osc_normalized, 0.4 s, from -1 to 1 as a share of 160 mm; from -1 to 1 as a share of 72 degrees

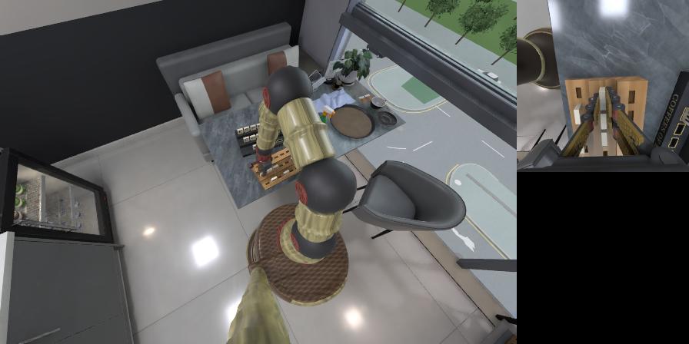R 457 2 61, -1 0 -100, 98 20 -1, 11. Base. Camera 36 172 1017, 41 -14 -90, -31 -95 0

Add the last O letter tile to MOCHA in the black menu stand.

[0.014, -0.005, 0.170, 0.000, 0.000, 0.000, 0.87, 0.000, 0.000, 0.000]
